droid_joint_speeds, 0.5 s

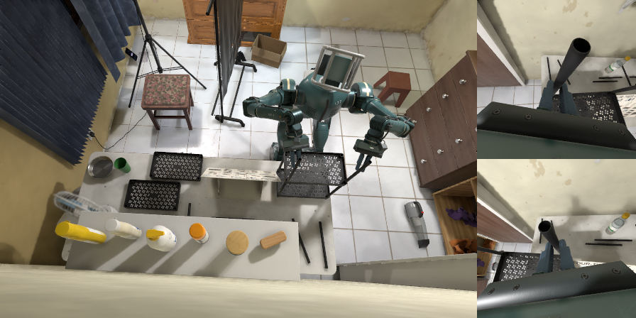R joints 126 41 -78 78 90 -88 27, 557 -219 505, 70 18 -70, 24 -97 0, 13. L joints 116 21 -65 79 75 -95 42, 555 72 483, 70 -17 -70, -24 -97 0, 13. Torso joints 273. Base. Camera 1003 -469 1582, -39 0 -92, -4 100 2

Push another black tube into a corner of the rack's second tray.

[-0.01, 0.05, 0.01, 0.08, 0.00, 0.00, 0.03, 1.00, -0.04, 0.02, -0.01, 0.06, -0.02, 0.02, 0.03, 1.00, 0.000, 0.000, 0.000, 0.000]
